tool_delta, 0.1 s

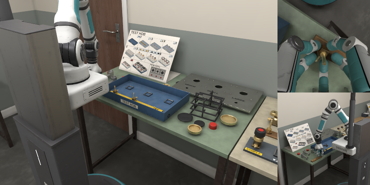R -290 595 1207, -7 99 -8, -52 4 85, 29, tips 0 -22 146, 21 -6 146, 13 18 147, -13 18 146, -21 -7 146. Base. Camera 632, -1 47 88, 100 3 0

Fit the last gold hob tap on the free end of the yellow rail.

R500500503500500500501t500500500i500500500m500500500r500500500l500500500 B500500500
